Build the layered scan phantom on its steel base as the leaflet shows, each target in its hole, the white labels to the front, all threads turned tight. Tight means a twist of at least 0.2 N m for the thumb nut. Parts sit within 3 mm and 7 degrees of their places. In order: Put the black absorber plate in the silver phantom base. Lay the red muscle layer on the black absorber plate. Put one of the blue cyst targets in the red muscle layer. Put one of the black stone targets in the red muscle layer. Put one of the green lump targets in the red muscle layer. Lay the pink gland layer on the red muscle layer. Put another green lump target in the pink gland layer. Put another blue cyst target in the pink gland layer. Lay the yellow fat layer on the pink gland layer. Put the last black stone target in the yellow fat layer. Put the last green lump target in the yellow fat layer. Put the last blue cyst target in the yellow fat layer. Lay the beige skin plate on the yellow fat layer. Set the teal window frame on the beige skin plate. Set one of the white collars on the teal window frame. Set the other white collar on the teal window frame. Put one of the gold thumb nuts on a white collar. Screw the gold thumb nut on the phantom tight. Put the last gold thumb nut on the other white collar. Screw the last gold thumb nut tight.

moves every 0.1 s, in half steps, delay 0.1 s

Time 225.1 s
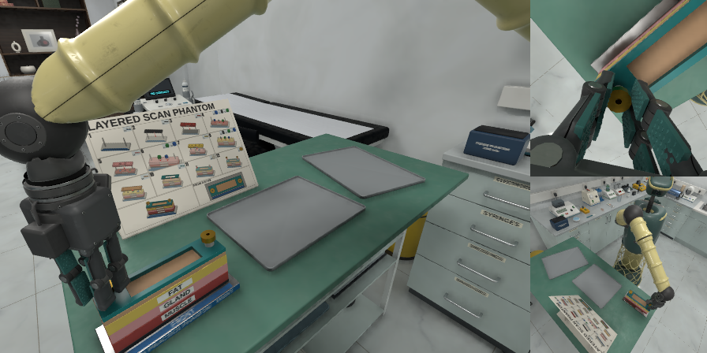C527 R442575320500600500594500467021e545464351

R503500501500526500500
R502498499500494500500e500502506
R500498500502462499500e498510525
R500500500502432499500
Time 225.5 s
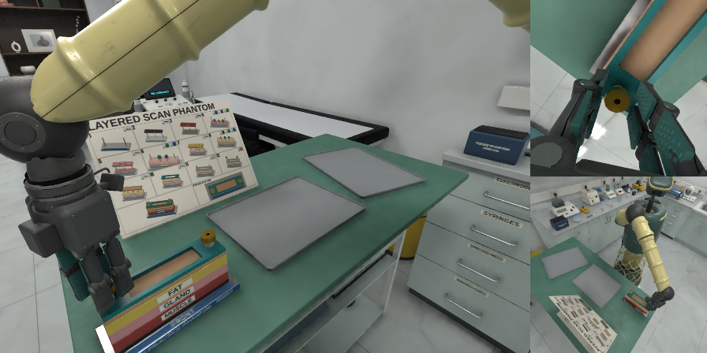C527 R443575320500600500590500457034e545462348

R500500500500408500500
R500500500500394500500e494528557
R500500500500390500500
R500500500499388498500e493534555
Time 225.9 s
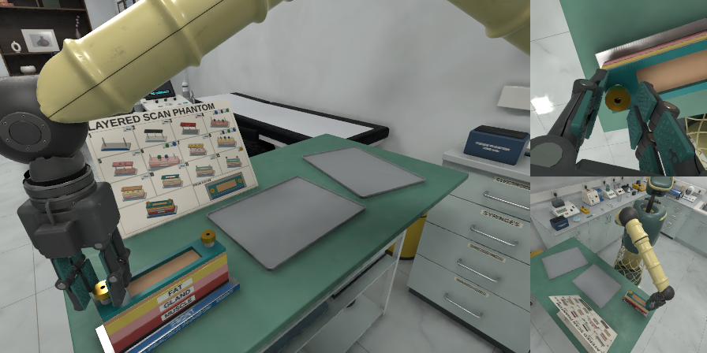C527 R443575320500600500597500525034e544466358

R499500498499388498500
R500500500500390500500e492538547
R502500499502390499500
R500500500502390499500e495538539
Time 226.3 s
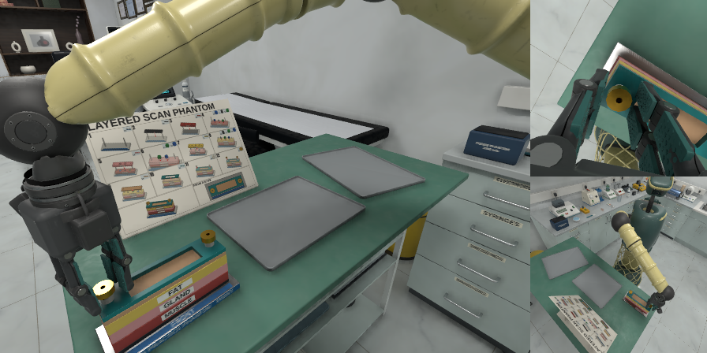C527 R443575320500600500546500589034e543474369

R499500498500390500500
R500500500500390500500e494538537
R500500500500390500500
R502500499501390497500e495538528
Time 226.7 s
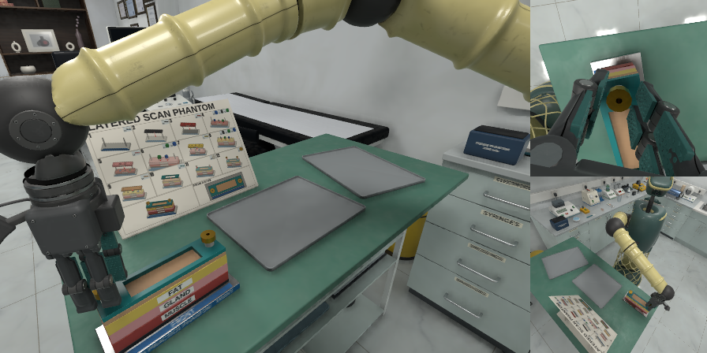C527 R443575320500600500466500594034e542482377

R499500498502392499500
R499502498500394500500e496532521
R502500499499394498500e496534521
R500500500502394499500e495534519
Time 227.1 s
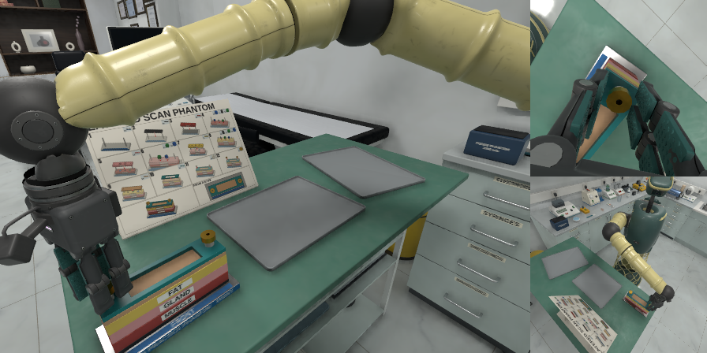C527 R443575320500600500408500540034e541489382

R500500500502394499500
R501500497500394500500e495530515
R502500499500396500500
R500500500500396500500e497528512
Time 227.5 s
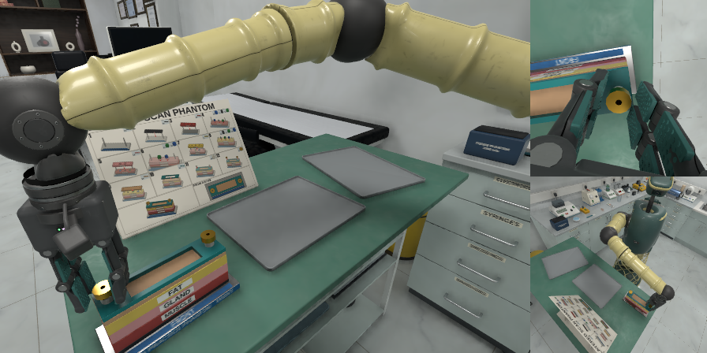C527 R443575320500600500407500463034e540496386

R500498500502394499500
R500502500502394499500e496528510
R499498498500394500500
R500502500499396498500e498528510
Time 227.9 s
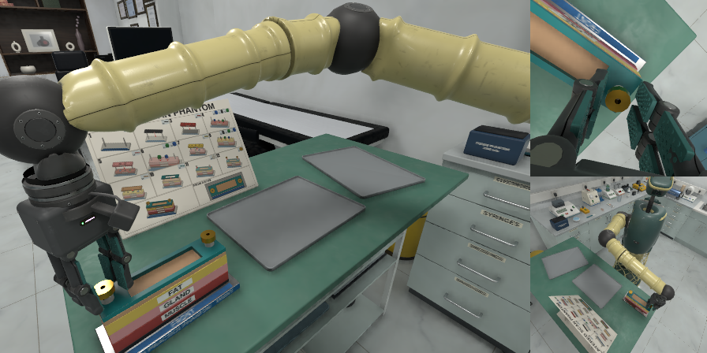C527 R443575320500600500461500408034e539501388

R500500500500408500500
R502500499502424499479e498518505
R501498497502454499500
R499500498500484500500
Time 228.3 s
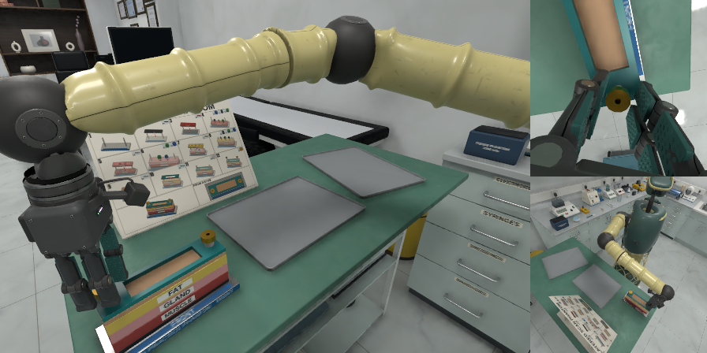C527 R443575320500600500523500403025e539506390

hold
hold
R502500499500528500500
R502500499500558500500
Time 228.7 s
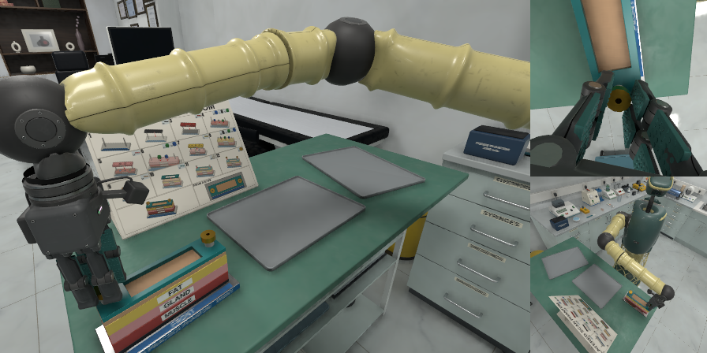C527 R443575320500600500524500403022e539506390

R502502499498584501500
R502502499498598501500
R502502499500606500500
R502502499500608500500e503472488
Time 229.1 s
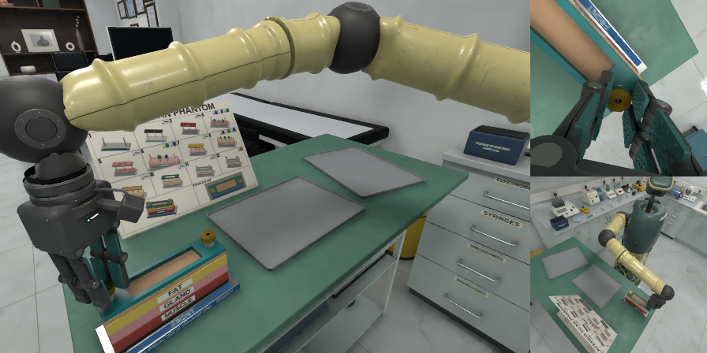C527 R443575320500600500461500408022e539501388

R502502499500606500500
R502502499500606500500e503474488
R502502499500608500500
R502502499500608500500e505472485
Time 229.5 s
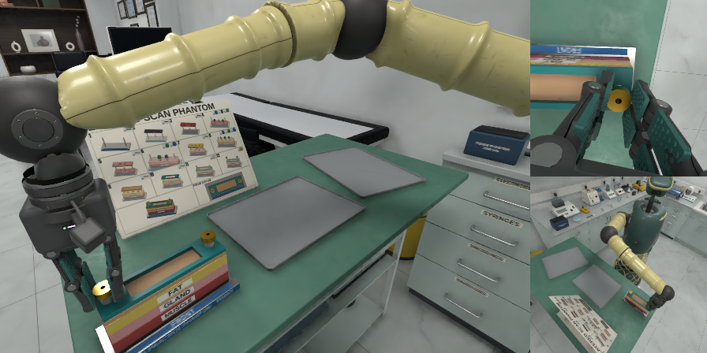C527 R443575320500600500407500463022e540494385

R502502499501606502500
R502502499501606502500e506470482
R502502499500608500500
R502502499498610501500e505466476
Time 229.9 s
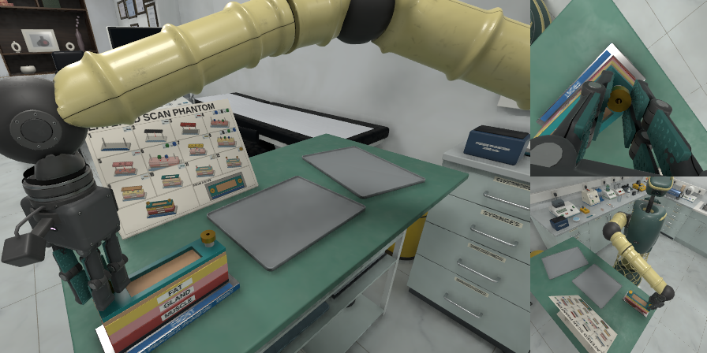C527 R443575320500600500409500541022e541488381

R502502499500612500500e504466474
R502502499500610500500
R502502499500610500500e506464467
R502502499500612500500
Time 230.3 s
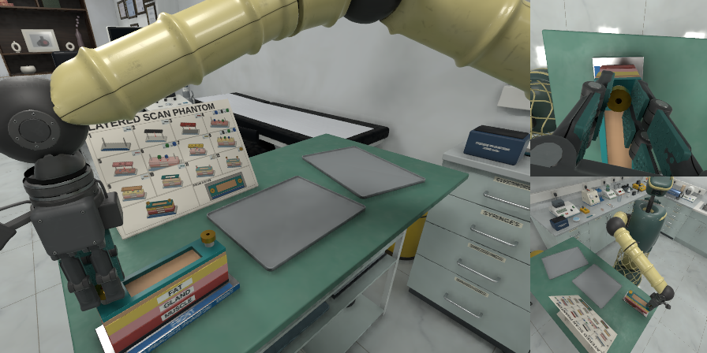C527 R443575320500600500468500595022e542480376

R502502499500612500500e505464461
R502502499500612500500
R502502499500612500500e505466455
R502502499500612500500
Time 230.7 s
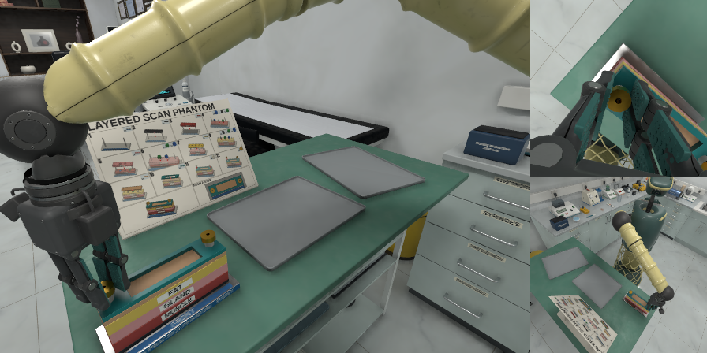C527 R443575320500600499549501587022e543473368

R502502499500610500500e506468448
R502504499502610499500e505472446
R502504499502612499500
R502504499500612500500e507472439
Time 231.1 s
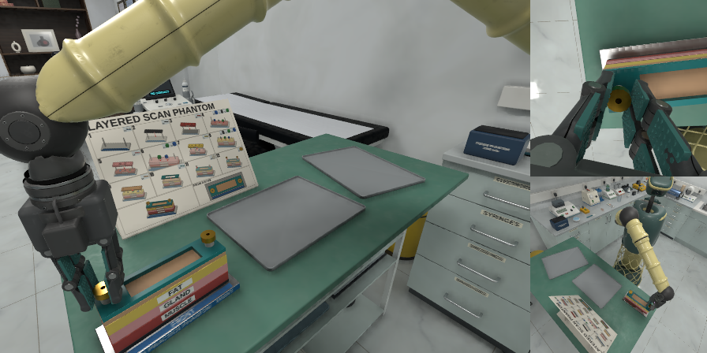C527 R443575320500600499597500523022e544466357

R502504499503602501500e504484459
R503504501503584501500e501498491
R503502501500556500512
hold
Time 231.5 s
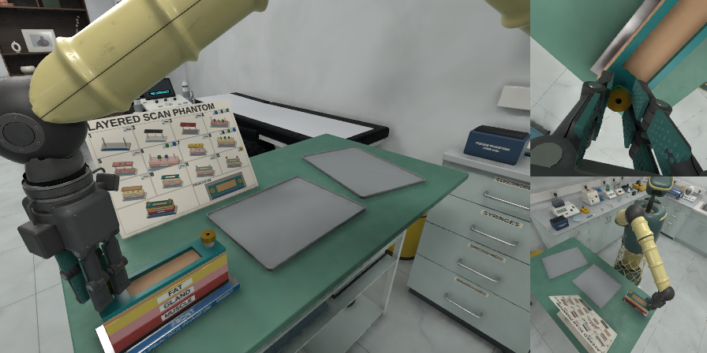C527 R443575320500600500590500456022e545463349

R502502499500490500500
R500500500500460500500e496510528
R501500502500430500500
R500500500500406500500e494524552
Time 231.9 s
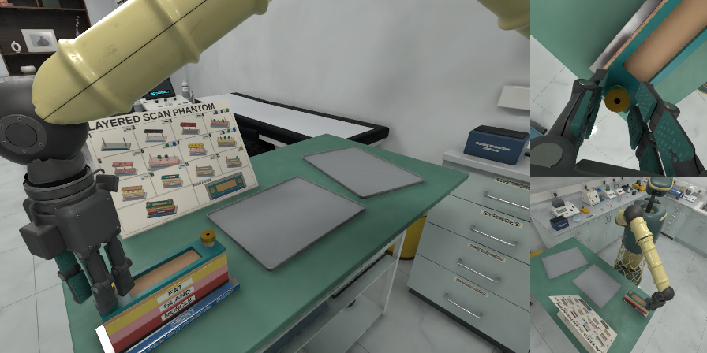C527 R443576320500600500595500469034e545463351

R499500498500392500500
R499500498502390499500e493534555
R500500500502390499500
R500500500499388498500
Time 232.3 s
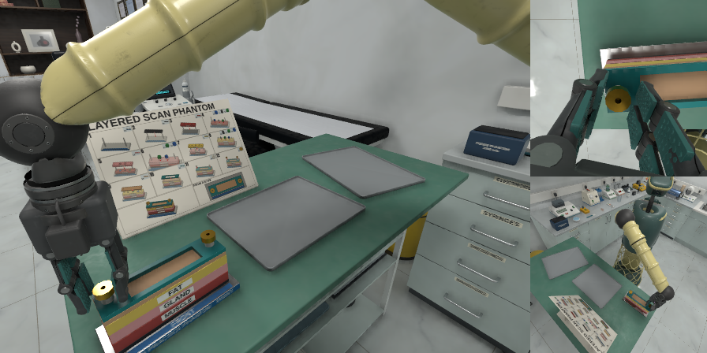C527 R443576320500600500589500546034e544469362

R500498500499390498500e493538546
R500500500502390499500
R500502500500390500500e495538539
R499500498500390500500
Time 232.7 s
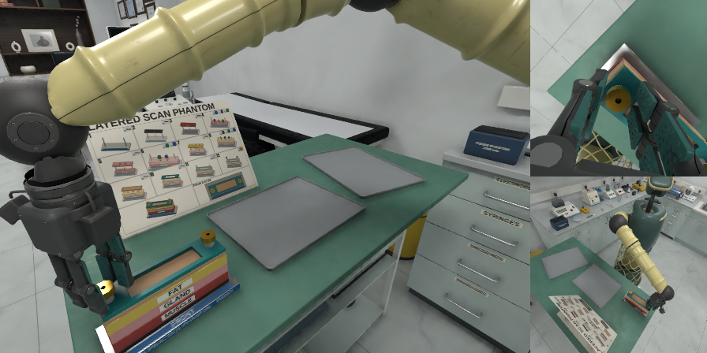C527 R443576320500600500525500597034e542477372

R500500500502388499500e492540534
R502500499502388499500
R502502499499390498500e495538528
R500500500499392498500
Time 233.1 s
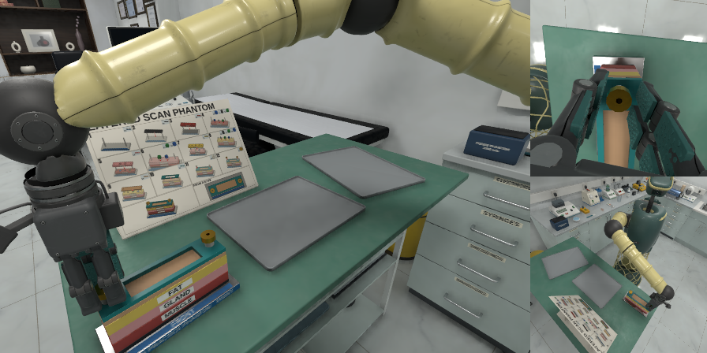C527 R443576320500600500445500584034e541485379

R500500500500396500500e493534520
R499500498502396499500
R499500498502394499500e496532517
R502500499500394500500
